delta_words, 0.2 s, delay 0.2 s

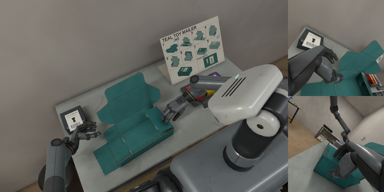R 70 986 597, -41 88 -24, -75 -47 -46, 47, tips 17 15 124, 26 78 124, 6 78 124, -13 40 67. L -300 927 523, 86 30 42, 49 -26 -83, 50, tips 17 -14 124, 27 -80 124, 6 -80 125, -16 -80 121. Base. Camera 1074, -5 79 61, 100 7 0

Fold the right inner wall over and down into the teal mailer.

R right 1 down 3 away 1 tipaway 0 close 2t500500500i500500500m500497501r500501501 L right 1 up 1 away 38 tipnear 4 ccw 2 tipright 6 close 1t500501500i500501500m500500500r500500500
